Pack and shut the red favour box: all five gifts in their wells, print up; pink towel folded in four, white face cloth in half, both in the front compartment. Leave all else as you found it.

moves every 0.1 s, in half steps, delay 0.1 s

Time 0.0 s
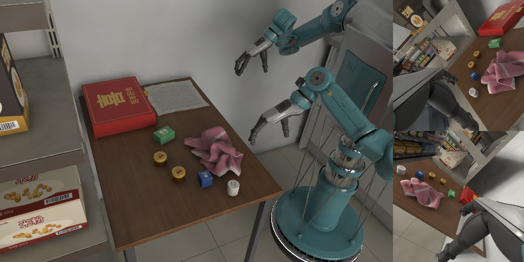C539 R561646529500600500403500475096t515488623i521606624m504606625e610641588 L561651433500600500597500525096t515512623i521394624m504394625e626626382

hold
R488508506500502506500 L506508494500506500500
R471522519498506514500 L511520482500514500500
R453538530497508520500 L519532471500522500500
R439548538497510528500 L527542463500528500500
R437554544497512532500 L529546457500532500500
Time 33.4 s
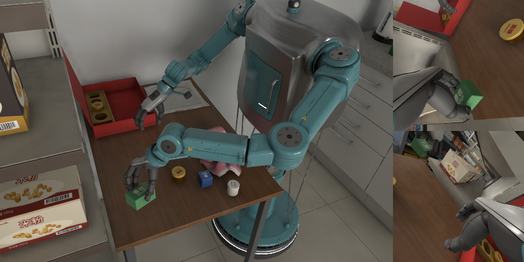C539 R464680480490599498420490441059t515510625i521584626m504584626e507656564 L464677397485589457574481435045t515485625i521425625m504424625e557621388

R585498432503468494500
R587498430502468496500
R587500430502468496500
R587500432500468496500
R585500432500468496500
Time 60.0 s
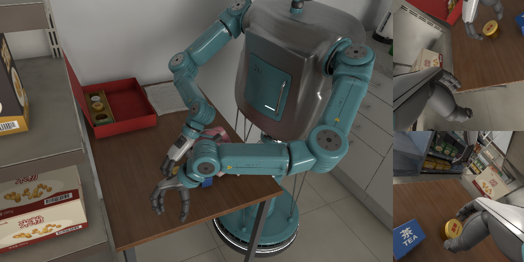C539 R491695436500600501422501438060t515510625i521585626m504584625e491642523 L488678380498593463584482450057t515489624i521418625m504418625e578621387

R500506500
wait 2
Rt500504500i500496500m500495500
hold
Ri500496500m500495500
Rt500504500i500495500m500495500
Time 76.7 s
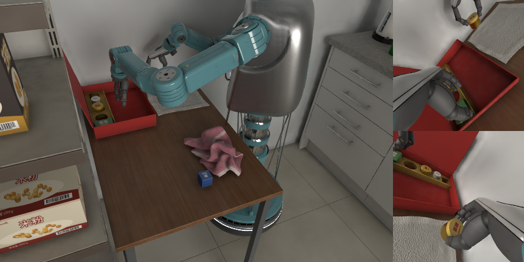C539 R459677576500600500403500525041t516517625i521573625m504573625e539658608 L431673509498597474540477411056t515489624i521418626m504418626e484616443

B492512550
B491515560
B490516567
B490516569
B490515568
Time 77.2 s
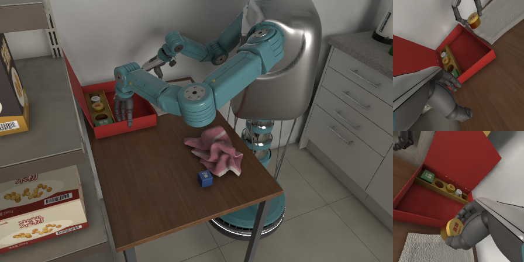C539 R456677544501600500400501505041t516517625i521573625m504573625e528658591 L442673472503597474556477421056t515489624i521418626m504418626e507616419

B491514563
B492512554
B494510542
B496507528
B498503513
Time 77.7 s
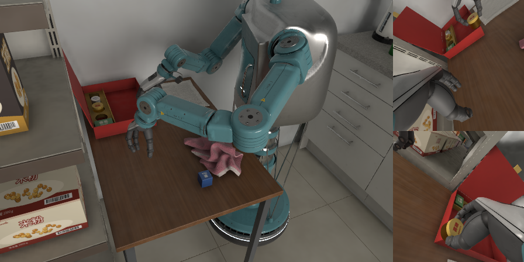C539 R460677508500600500401500483041t516517625i521573625m504573625e520658570 L462673435509597476573477435056t515489624i521418626m504418626e537616397

B499502508
B500505517
B500509533
B499513548
B498517560
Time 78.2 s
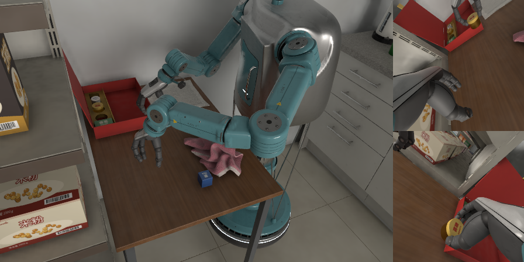C539 R462677497500600500403500476041t516517625i521573625m504573625e517658562 L470673424511597476577477441056t515489624i521418626m504418626e548616392

B498519567
B498519570
B498519569
B498518565
B498516557
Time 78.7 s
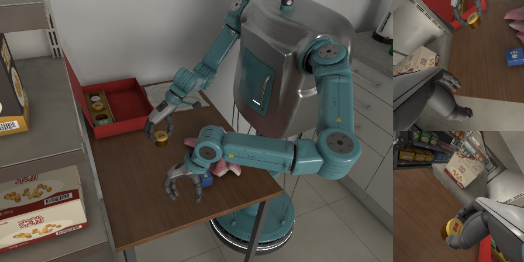C539 R475677457500600500412501452041t516517625i521573625m504573625e512658534 L501673388516597480590477462056t515489624i521418626m504418626e584616377

Rt502514498 B498512546
B499509532
B500505517
hold
hold
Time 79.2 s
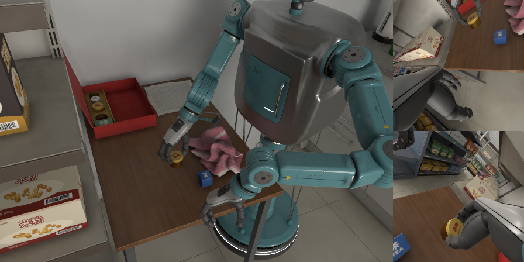C539 R489677434500600501421500439041t516517625i521573625m504573625e512658516 L524673371519597483594477476056t515489624i521418626m504418626e608616372

hold
hold
hold
hold
hold
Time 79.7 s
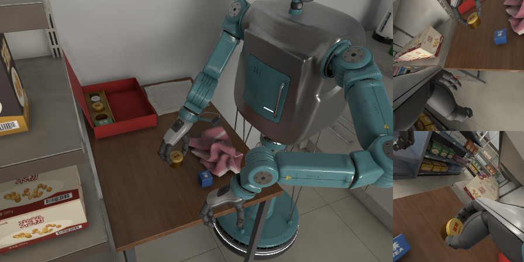C539 R488677435500600500421500439041t516517625i521573625m504573625e512658517 L524673371519597483594477476056t515489624i521418626m504418626e608616372

R479500521499498502500e471496527
R458500544498494501500e441488560
R437500565498492501500e434486583
R429498577497490503500e456496587
R424500582497490503500e474502588
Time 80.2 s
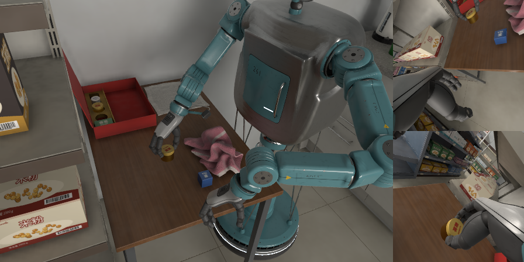C539 R478677445499600499423498436041t516517625i521573625m504573625e503656527 L524673371519597483594477476056t515489624i521418626m504418626e608616372

R424500582495490503500e478496589
R422500583497490503500
R422500583497490503500
R424500582497490503500
R424500582497490503500
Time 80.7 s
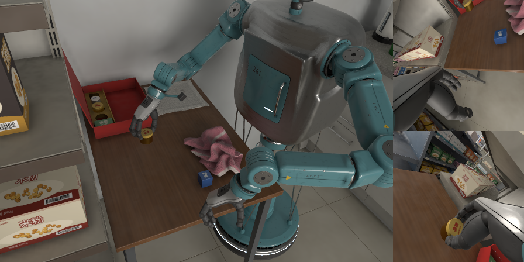C539 R458677466496600495430494429041t516517625i521573625m504573625e497654550 L524673371519597483594477476056t515489624i521418626m504418626e608616372

R422500583497490503500
R422500583497490503500
R424500582497490503500
R424500582497490503500t500514498
R422500581495490503500
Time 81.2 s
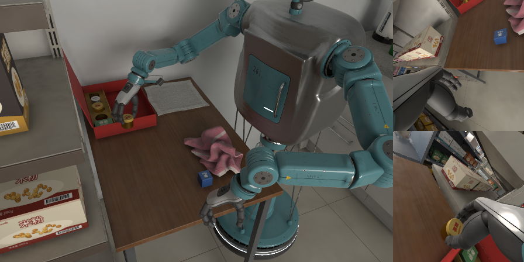C539 R437677488494599492438490423041t516517625i521573625m504573625e493646569 L524673371519597483594477476056t515489624i521418626m504418626e608616372

R422500581495490503500
R422500581497490503500
R424500582497490503500
R428504577497490503500
R432510568498492506500
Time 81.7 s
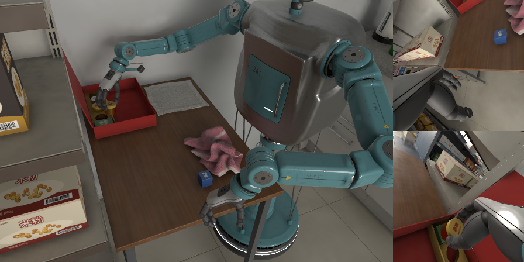C539 R417677509493599487445485418041t516517625i521573625m504573625e491638577 L524673371519597483594477476056t515489624i521418626m504418626e608616372

R447526547499494504500
R463540527499496502500
R476546510
R485542500
R492526498
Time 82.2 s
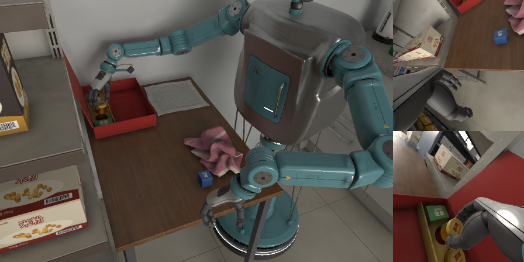C539 R405686518491599485449483416041t516517625i521573625m504573625e487637570 L524673371519597483594477476056t515489624i521418626m504418626e608616372

hold
R500500500
hold
hold
R503510497500498500500
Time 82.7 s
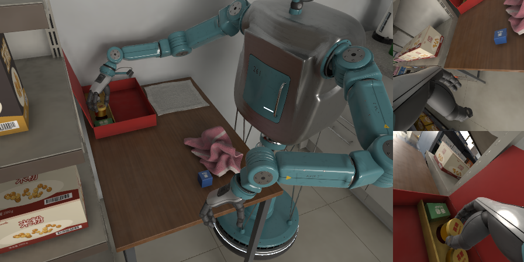C539 R405688517491599486449483416041t516517625i521573625m504573625e486638568 L524673371519597483594477476056t515489624i521418626m504418626e608616372

R504518493
R502518494
R501512498
R502508501
R503506503
